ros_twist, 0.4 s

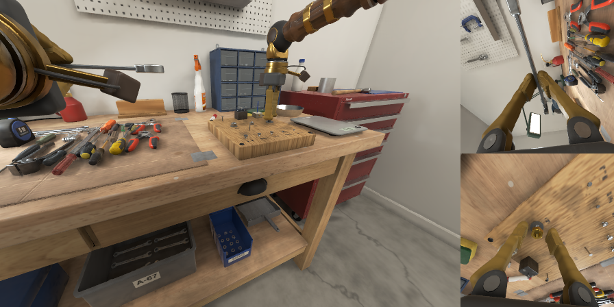R 599 -370 62, 0 1 -100, -60 80 1, 34. L 482 81 184, 100 5 0, 0 0 -100, 4. Camera 173 -37 172, 82 -36 -45, -40 -92 1

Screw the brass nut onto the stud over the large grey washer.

right_twist: {linear: {x: -0.001, y: 0.000, z: 0.046}, angular: {x: 0.00, y: 0.01, z: 0.46}}
right_gripper: {position: 0.034}
left_twist: {linear: {x: 0.000, y: 0.000, z: 0.000}, angular: {x: 0.00, y: 0.00, z: 0.00}}
left_gripper: {position: 0.000}
